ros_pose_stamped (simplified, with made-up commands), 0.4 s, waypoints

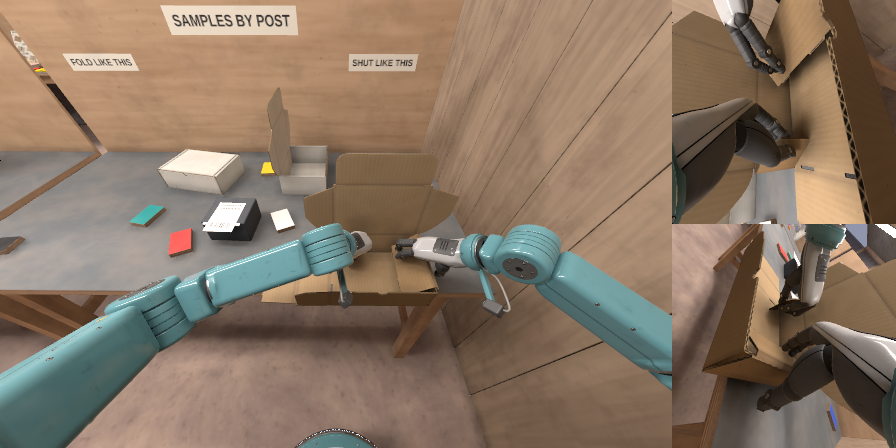R 498 -200 831, 35 -6 -93, 47 87 12, 82, tips 15 0 126, 21 97 126, 4 97 125. L 530 -24 820, 37 28 -89, -60 80 0, 0, tips 14 -40 124, 20 -52 125, 6 -51 124. Base. Head 0 45. Camera 186 0 1274, 71 0 -71, 0 -100 0
right_pose: {position: {x: 0.4980, y: -0.1998, z: 0.8312}, orientation: {x: 0.252, y: 0.951, z: 0.017, w: 0.180}}
right_gripper: {position: 0.0820}
right_thumb: {thumb_x: 0.0154, thumb_y: 0.0002, thumb_z: 0.1259}
right_index: {index_x: 0.0210, index_y: 0.0975, index_z: 0.1263}
right_middle: {middle_x: 0.0044, middle_y: 0.0968, middle_z: 0.1251}
left_pose: {position: {x: 0.5301, y: -0.0241, z: 0.8199}, orientation: {x: -0.308, y: 0.921, z: 0.076, w: 0.227}}
left_gripper: {position: 0.0000}
left_thumb: {thumb_x: 0.0139, thumb_y: -0.0399, thumb_z: 0.1237}
left_index: {index_x: 0.0203, index_y: -0.0515, index_z: 0.1251}
left_middle: {middle_x: 0.0059, middle_y: -0.0513, middle_z: 0.1240}
base: {forward: 0.0000, left: 0.0000, turn_left: 0.000}
head: {pan: -0.002, tilt: 0.784}

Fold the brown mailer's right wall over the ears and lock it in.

right_pose: {position: {x: 0.5140, y: -0.1978, z: 0.8292}, orientation: {x: 0.142, y: 0.958, z: 0.022, w: 0.248}}
right_gripper: {position: 0.0791}
right_thumb: {thumb_x: 0.0155, thumb_y: 0.0017, thumb_z: 0.1260}
right_index: {index_x: 0.0210, index_y: 0.0961, index_z: 0.1262}
right_middle: {middle_x: 0.0044, middle_y: 0.0948, middle_z: 0.1251}
left_pose: {position: {x: 0.5301, y: -0.0221, z: 0.8079}, orientation: {x: -0.305, y: 0.923, z: 0.081, w: 0.219}}
left_gripper: {position: 0.0005}
left_thumb: {thumb_x: 0.0200, thumb_y: -0.0725, thumb_z: 0.1067}
left_index: {index_x: 0.0192, index_y: -0.0295, index_z: 0.1137}
left_middle: {middle_x: 0.0052, middle_y: -0.0414, middle_z: 0.1189}
base: {forward: -0.0002, left: -0.0002, turn_left: 0.000}
